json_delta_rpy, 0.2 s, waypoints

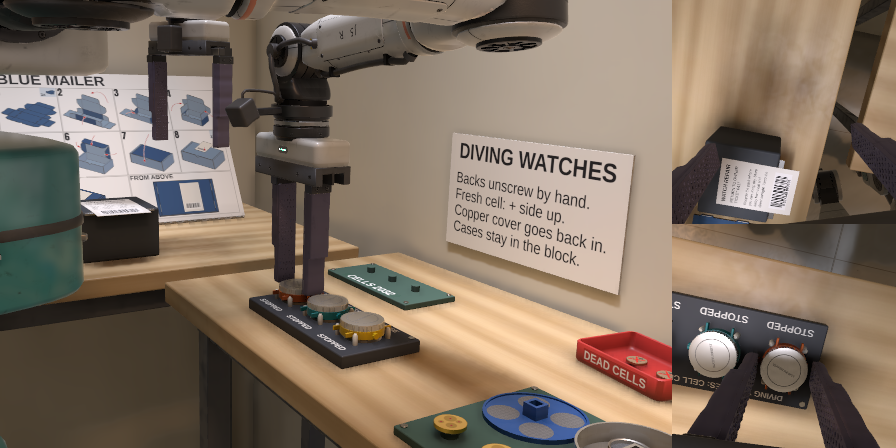R 426 -78 42, 0 0 -100, 27 96 0, 51. L 526 234 180, 0 0 -100, 0 -100 0, 128. Base. Camera -191 -619 277, 77 61 -20, 62 -78 3

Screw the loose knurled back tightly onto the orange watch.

{"right": {"position": {"x": -0.4, "y": 0.3, "z": -0.1}, "rotation": {"roll": 0.0, "pitch": 0.1, "yaw": 47.8}}, "left": {"position": {"x": 0.1, "y": -0.6, "z": -0.1}}, "base": {"forward": -0.2, "left": 0.0, "turn_left": 0.0}}
